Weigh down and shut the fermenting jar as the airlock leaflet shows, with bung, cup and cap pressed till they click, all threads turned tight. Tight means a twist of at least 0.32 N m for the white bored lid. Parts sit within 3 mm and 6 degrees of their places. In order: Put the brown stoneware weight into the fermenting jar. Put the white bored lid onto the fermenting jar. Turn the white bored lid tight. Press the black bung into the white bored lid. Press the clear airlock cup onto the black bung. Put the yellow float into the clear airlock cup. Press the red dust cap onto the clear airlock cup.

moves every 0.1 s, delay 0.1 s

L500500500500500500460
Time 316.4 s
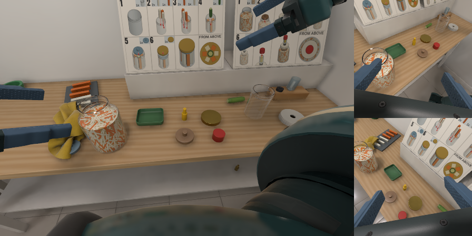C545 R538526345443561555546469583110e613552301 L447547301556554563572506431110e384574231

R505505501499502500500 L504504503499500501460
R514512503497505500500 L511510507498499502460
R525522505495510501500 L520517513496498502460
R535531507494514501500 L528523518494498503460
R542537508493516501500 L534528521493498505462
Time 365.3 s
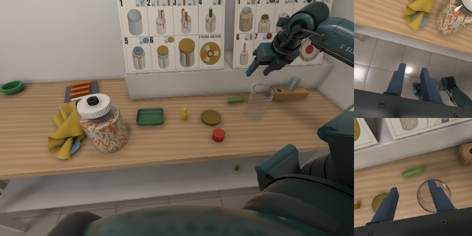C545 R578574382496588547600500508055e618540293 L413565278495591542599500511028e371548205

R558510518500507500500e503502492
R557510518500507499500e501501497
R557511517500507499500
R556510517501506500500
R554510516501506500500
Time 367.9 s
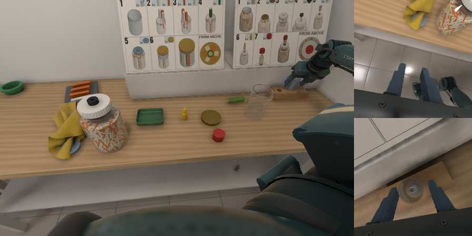C545 R633601407507588546599500484055e608539310 L413565278495591542599500511028e371548205

hold
hold
R499500500500500500460
R499500500500500500460
R500500500500500500460
R501500500500500500460
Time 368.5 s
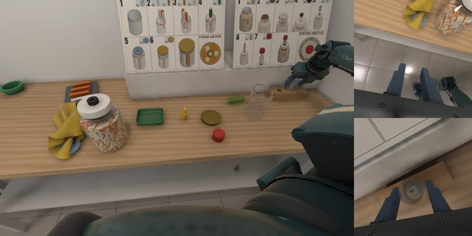C545 R633602407507588546599500484037e608539311 L413565278495591542599500511028e371548205

R500500500500500500490
R500500500500500500490
R500497500500500500490
R500491500
R498481500
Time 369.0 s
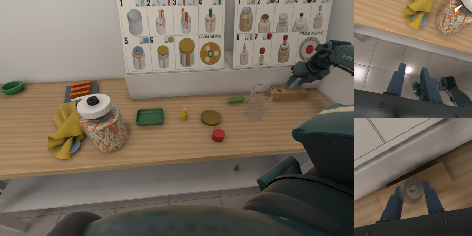C545 R633600407507588546599500484035e608539310 L413565278495591542599500511028e371548205

R496470499500499500500
R484464495500496500500
R466464489500492500500
R455465485500490500500
R450465484500489501500
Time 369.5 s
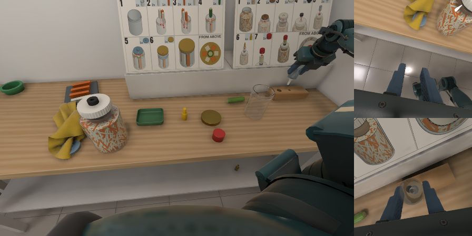C545 R620581403503588547600499494035e614538302 L413565278495591542599500511028e371548205

R449466484499488501500e505505490 Le500500499
R449466484499488500500
R449467483499488500500
R447469482499488501500
R445472483499488501500
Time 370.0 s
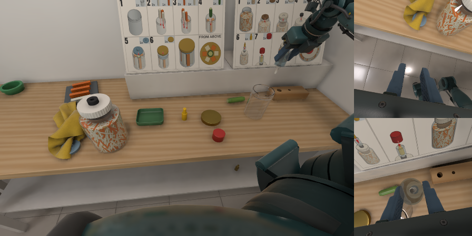C545 R590561393492588547598500518035e615539299 L413565278495591542599500511028e371548205

R444475482499487501500
R442478481499487501500
R441481481500487501500
R441486481500488500500
R439489480499488500500
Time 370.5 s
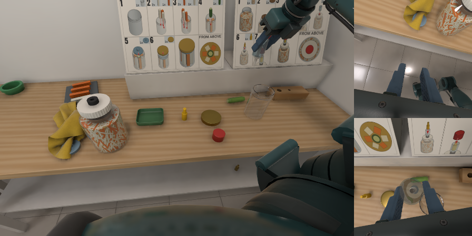C545 R562551384483588544593499537035e612536305 L413565278495591542599500511028e371548205

R439493480499488500500
R440496479499488501500
R440498479500488501500e484490518
R440499479500488500500e481485520
R441499480500488500500e478486522
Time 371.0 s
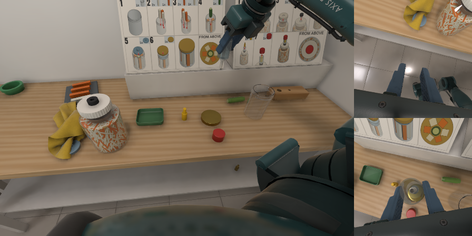C545 R529549372474588539582499557035e603531315 L413565278495591542599501511028e371548205

R441500479499488501500e474487523
R440501479499489501500
R440500479500489500500
R441500479500488500500
R440499479500488501500
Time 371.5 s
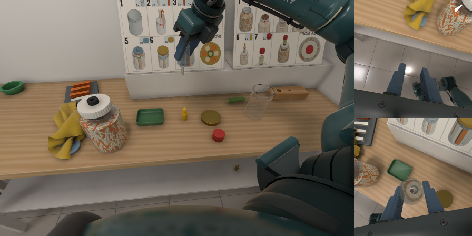C545 R497549361467589532568499573035e586524329 L413565278495591542599500511028e371548205

R440499479500488501500e458486518
R441500480500489501500e456486515
R441499479500489501500e452491514
R442500479500489501500e451494511
R445500480501489501500e453494507
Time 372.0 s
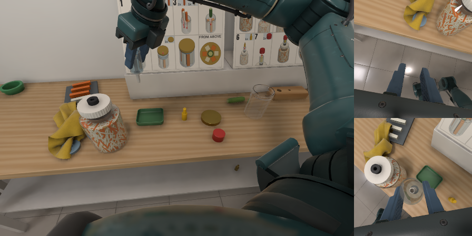C545 R465549349460589523551500586035e560518337 L413565278495591542599501511028e371548205

R451500482501490500500
R459499486500492500500
R465500488500493501500
R471502490500494501500
R478503492500496500500
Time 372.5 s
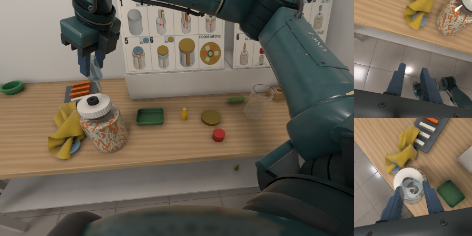C545 R443549341457588517537500593035e540517338 L413565278495591542599500511028e371548205

R485504495500497500500
R492507497
R497506499
R500503500
hold
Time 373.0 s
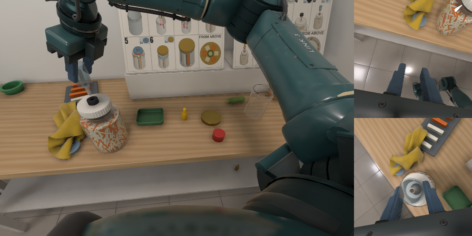C545 R438552340456588516535500594036e536518338 L413565278495591542599500511028e371548205

hold
hold
R500503499
R500506499
R500508499
R500507500
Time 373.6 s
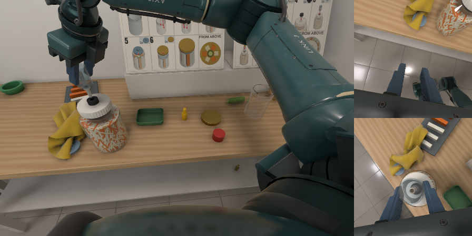C545 R438554339456589516535500594037e537519338 L413565278495591542599500511028e371548205

R500507500
R500508500
R500510500
R500511500
R500511500
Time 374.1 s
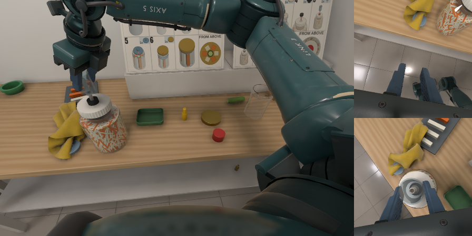C545 R438559339456589516535500594037e537521338 L413565278495591542599500511028e371548205

R500510500
R500509500
R499508500
R499507501
R499509501
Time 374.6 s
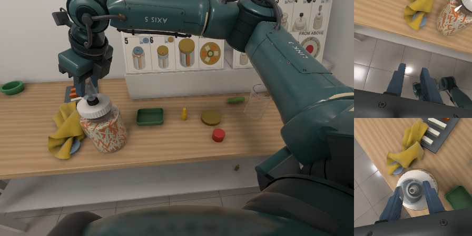C545 R438562340456588517535500594037e537523339 L413565278495591542599501511028e370548205

R498511501
R498512501
R498513501
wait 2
R498508501
R499504501
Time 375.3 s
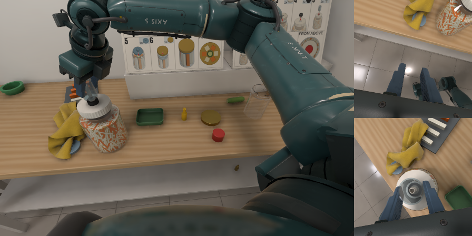C545 R438563340456588517535499594037e537523339 L413565278495590542599501511028e370548205

R500501500
R500498500
hold
hold
R501498500500500501515
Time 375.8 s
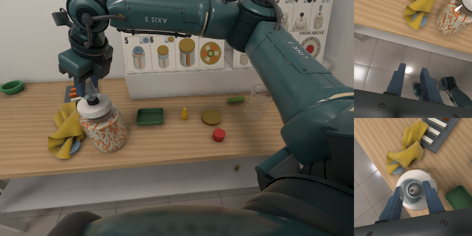C545 R438562339456589516535500594037e537523339 L413565278495591542599500511028e371548205

hold
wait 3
R500500500
hold
hold
R501493499
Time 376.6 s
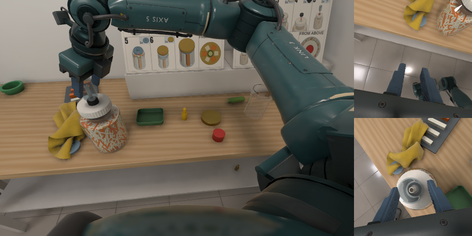C545 R439562339456588516535500594052e538523339 L413565278495591542599500511028e371548205

R503485498e502489498
R507474498
R512469499500501499500
R527484505499504499500
R541505512499507499500
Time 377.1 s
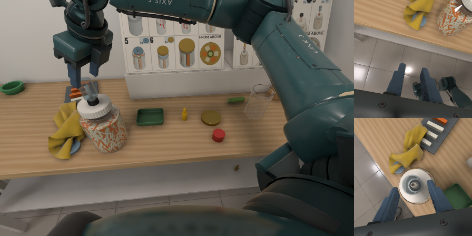C545 R445551340457589517537500593052e543517338 L413565278495591542599500511028e371548205

R548520516500508499500
R548526517500509499500
R548529517499509499500
R548529517499509499500
R549530518499509499500e544514489
